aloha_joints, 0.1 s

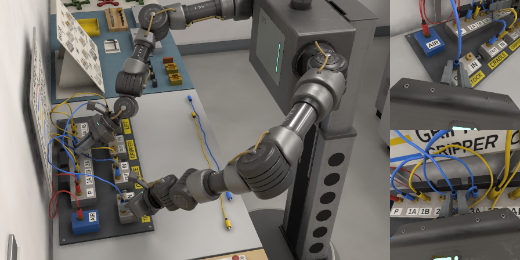R joints 84 5 -125 71 -22 -40 -41, 740 -44 73, 81 14 -57, 16 -99 0, 12. L joints 82 49 -121 95 -2 -5 -97, 622 244 70, 55 -55 -62, -71 -70 -1, 12. Torso joints 756. Base. Camera 686 1341 1135, -19 -78 -59, -97 23 1
[1.428, 0.862, -2.109, 1.662, -0.034, -0.083, -1.697, 0.11, 1.474, 0.094, -2.181, 1.238, -0.380, -0.699, -0.715, 0.11, 0.756, 0.000, 0.000, 0.000]

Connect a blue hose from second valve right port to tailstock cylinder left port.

[1.425, 0.856, -2.108, 1.651, -0.033, -0.078, -1.696, 0.20, 1.463, 0.086, -2.178, 1.208, -0.393, -0.661, -0.720, 0.00, 0.755, 0.000, 0.000, 0.000]
